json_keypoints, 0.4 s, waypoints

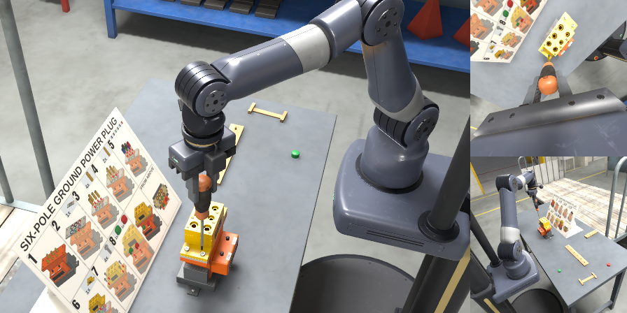R 409 400 1135, 0 0 -100, -56 -83 0, 31. Base. Camera 187 1100 1893, 17 -72 -68, -96 -27 4
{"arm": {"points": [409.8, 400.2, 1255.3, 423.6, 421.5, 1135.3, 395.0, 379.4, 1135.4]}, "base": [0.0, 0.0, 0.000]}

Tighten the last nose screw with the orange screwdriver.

{"arm": {"points": [417.7, 397.8, 1257.3, 413.9, 418.7, 1137.4, 421.4, 378.1, 1137.2]}, "base": [-0.1, 0.0, 0.000]}
